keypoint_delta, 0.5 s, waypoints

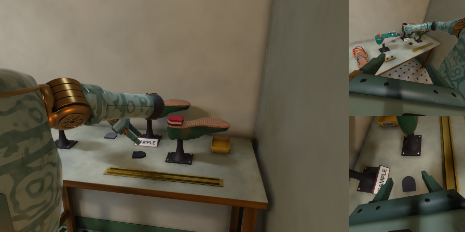R -152 483 1033, 68 73 8, 13 -1 -99, 77. L -724 230 661, 73 33 60, 62 7 -78, 110. Base. Camera 576, 1 34 94, 100 -2 0

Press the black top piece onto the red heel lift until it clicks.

R495538506509500487494501486 L500500500500501499500500499 B500500500
